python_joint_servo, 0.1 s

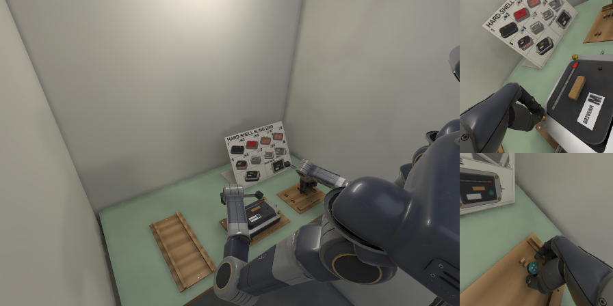R joints 27 29 -36 60 -21 -79 85, 534 -358 819, 0 0 -100, 26 -97 0, 23, tips 15 20 124, 15 73 125, 6 43 74, -10 41 66, -22 39 60. L joints 32 40 -70 72 37 -51 1, 572 90 877, 1 0 -100, -86 51 -1, 0, tips 14 -42 123, 23 -48 125, 6 -49 125, -10 -42 58, -22 -41 53. Torso joints 687. Base. Camera 4 522 1623, 69 -49 -53, -57 -82 3
right.servo_j([0.465, 0.504, -0.632, 1.045, -0.361, -1.375, 1.486])
right.gripper.move(0.023)
right.move_thumb(0.015, 0.020, 0.124)
right.move_index(0.015, 0.073, 0.125)
right.move_middle(0.006, 0.043, 0.074)
right.move_ring(-0.010, 0.041, 0.066)
right.move_little(-0.022, 0.039, 0.060)
left.servo_j([0.562, 0.705, -1.218, 1.254, 0.649, -0.892, 0.010])
left.gripper.move(0.000)
left.move_thumb(0.014, -0.042, 0.123)
left.move_index(0.023, -0.048, 0.125)
left.move_middle(0.006, -0.049, 0.125)
left.move_ring(-0.010, -0.042, 0.058)
left.move_little(-0.022, -0.041, 0.053)
torso.move(0.687)
base.move(0.000, 0.000, 0.000)

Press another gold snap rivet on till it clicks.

right.servo_j([0.462, 0.508, -0.631, 1.035, -0.357, -1.376, 1.487])
right.gripper.move(0.017)
right.move_thumb(0.015, 0.024, 0.124)
right.move_index(0.015, 0.068, 0.125)
right.move_ring(-0.010, 0.040, 0.065)
right.move_little(-0.021, 0.039, 0.059)
left.servo_j([0.555, 0.700, -1.221, 1.232, 0.646, -0.880, 0.004])
left.move_thumb(0.015, -0.049, 0.121)
left.move_index(0.023, -0.046, 0.124)
left.move_middle(0.006, -0.046, 0.124)
left.move_ring(-0.010, -0.042, 0.059)
left.move_little(-0.021, -0.041, 0.054)
torso.move(0.686)
